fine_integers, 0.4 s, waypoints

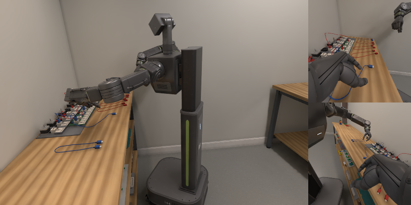R 331 -120 196, -45 14 -88, 29 96 0, 17, tips 12 19 105, 13 60 105, 5 36 63, -8 33 56, -18 32 50. L 392 330 131, -41 -56 -72, -81 59 0, 17, tips 12 -18 105, 13 -60 105, 6 -36 62, -9 -34 55, -18 -33 50. Base. Camera -399 1102 526, 43 -83 -36, -90 -44 -6
33142,-12028,19594,-3940,-26228,-1018,1656,1246,1888,10474,1279,5967,10507,538,3641,6252,-837,3346,5565,-1769,3234,5002,39234,33026,13057,10923,-21563,4402,1709,1243,-1838,10496,1266,-5991,10527,566,-3623,6244,-857,-3376,5510,-1811,-3278,5005,0,0,0

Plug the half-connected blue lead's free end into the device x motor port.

33179,-12121,19570,-3938,-26226,-1023,1648,1270,1877,10474,1272,5965,10504,535,3644,6265,-843,3340,5567,-1741,3236,5001,39229,32954,13080,10928,-21561,4398,1684,1256,-1805,10500,1267,-6046,10546,564,-3630,6260,-863,-3371,5497,-1753,-3288,4943,-1809,1288,-887
